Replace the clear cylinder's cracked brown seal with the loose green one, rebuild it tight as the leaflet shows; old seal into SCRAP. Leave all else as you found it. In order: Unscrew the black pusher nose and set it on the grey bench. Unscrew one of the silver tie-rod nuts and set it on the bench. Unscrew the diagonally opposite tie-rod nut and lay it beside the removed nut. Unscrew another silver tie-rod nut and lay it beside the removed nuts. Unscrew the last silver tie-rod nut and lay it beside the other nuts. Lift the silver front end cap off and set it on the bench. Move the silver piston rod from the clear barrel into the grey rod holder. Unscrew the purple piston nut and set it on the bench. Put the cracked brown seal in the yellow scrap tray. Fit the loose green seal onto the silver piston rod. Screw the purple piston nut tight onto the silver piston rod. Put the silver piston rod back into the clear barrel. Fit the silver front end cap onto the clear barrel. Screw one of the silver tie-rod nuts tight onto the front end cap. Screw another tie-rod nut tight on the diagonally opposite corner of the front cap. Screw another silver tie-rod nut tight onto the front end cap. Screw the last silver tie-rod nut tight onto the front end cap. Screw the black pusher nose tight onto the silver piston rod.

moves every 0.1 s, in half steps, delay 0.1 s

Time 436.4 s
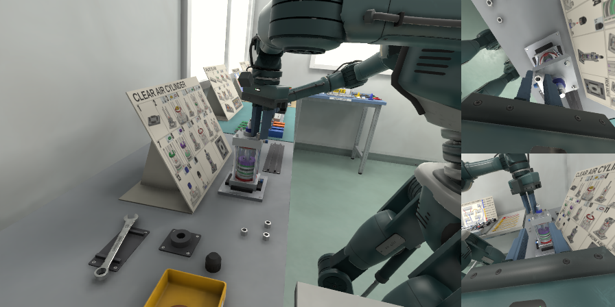C521 R533541463468500405405500532040e621513513 L526548412500600500423500563021e525486337

L500500500503386501500e498498501
L500500500502386499500
L500500500502386499500
L500500500500386500500e499498498
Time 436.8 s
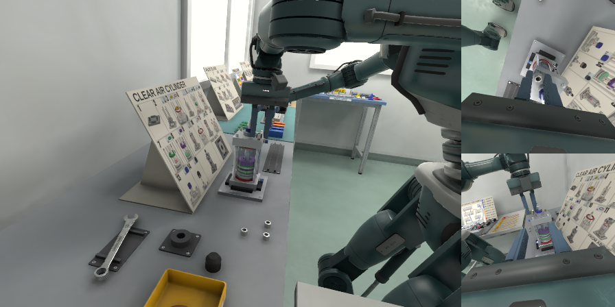C521 R533541463468500405405500532040e621513513 L526548412500600500402500482021e525486337

L500500500501384502500
L500500500501386502500
L500500500502386499500e498498501
L500500500502386499500
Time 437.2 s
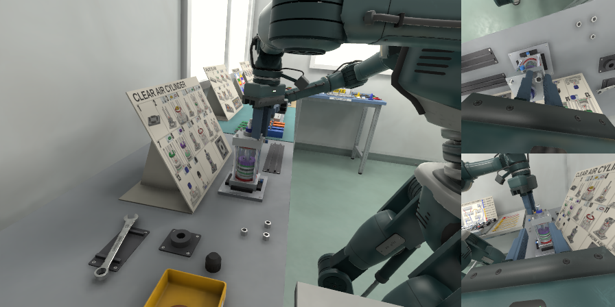C521 R533541463468500405405500532040e621513513 L526548412500600500451500413021e525486337

L500500500501386502500
L500500500501386502500e498500501
L500500500503386501500
L500500500502394499479e498498501
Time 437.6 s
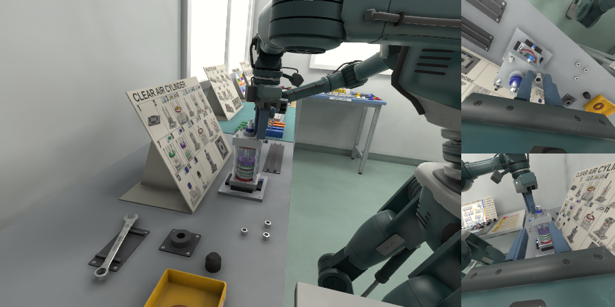C521 R533541463468500405405500532040e621513513 L526548412500600500535500406021e525486337

L500500500500434500500
L500500500500476500500
hold
L500500500500508500500
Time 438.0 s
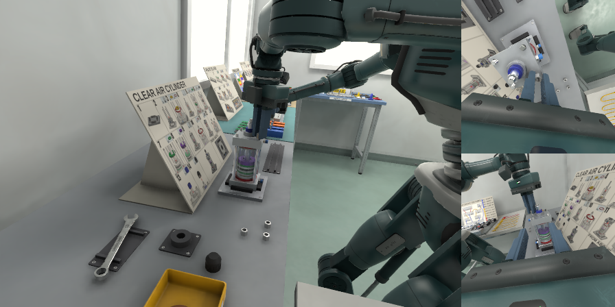C521 R533541463468500405405500532040e621513513 L526548412500600500562500421012e525486337

L500500500500550500500
L500500500500592500500
L500500500500612500500e498498501
L498500501497614499500
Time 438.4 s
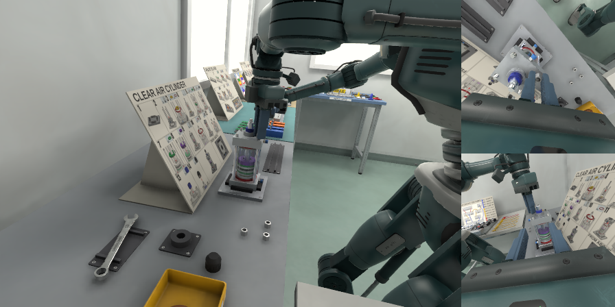C521 R533541463468500405405500532040e621513513 L526548412500600500497500400012e525486337

L498500501497614499500
L500500500499614498500e499500503
L500500500499614498500
L501500502498614501500
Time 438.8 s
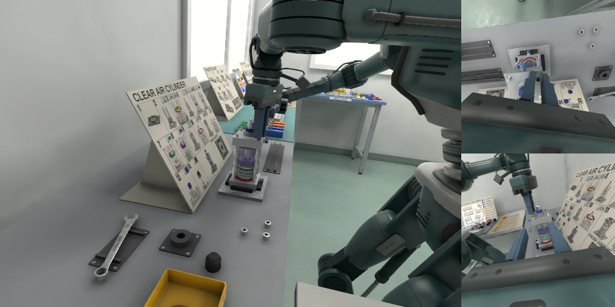C521 R533541463468500405405500532040e621513513 L526548412500600500429500430012e525486337

L501500502498614501500e499496503
L499500503497614499500
L500500500497616499500
L500500500498614501500
